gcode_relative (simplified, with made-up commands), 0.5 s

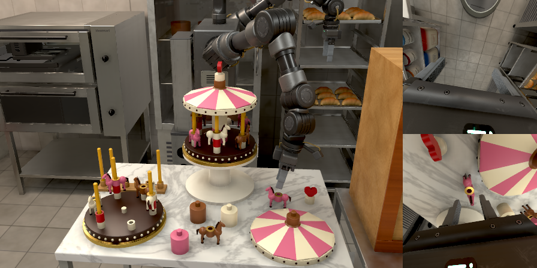R 308 -672 97, -21 2 -98, -7 -100 0, 44. L 527 -25 363, 0 0 -100, 0 100 0, 110. Base. Camera 213 -1803 755, -13 91 -40, 99 13 -2

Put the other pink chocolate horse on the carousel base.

T1 G91 G1 X0.0 Y-0.5 Z-48.3
